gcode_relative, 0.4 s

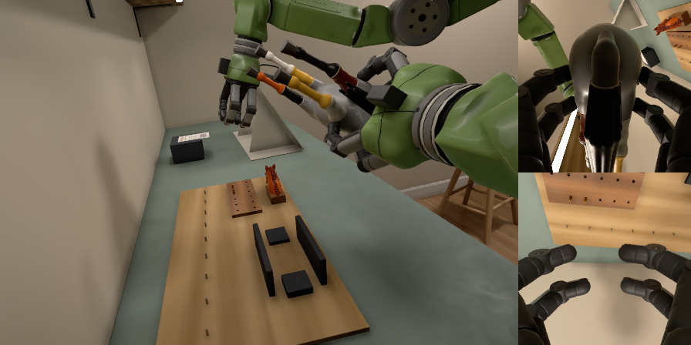R 599 -401 202, 35 -1 -94, 3 100 0, 37, tips 18 -33 134, 18 20 131, -18 23 131, -18 -23 130. L 499 -67 270, -19 -98 -10, 59 -3 -81, 58, tips 19 37 146, 18 -37 146, -18 -35 146, -18 36 146. Base. Camera 733 260 359, -24 -89 -38, -94 31 -12

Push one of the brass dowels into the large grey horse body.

T1 G91 G1 X13.5 Y-23.6 Z-44.3 A0.2 B-0.3 C-16.2 S18.8
T1 M100 (thumb) 0.0 10.9 0.3
T1 M100 (index) 0.0 -0.4 0.4
T1 M100 (middle) 0.0 -1.8 0.4
T1 M100 (ring) 0.0 1.8 0.4
T2 G91 G1 X-29.6 Y-7.1 Z6.9 A0.9 B16.2 C2.2 S43.2
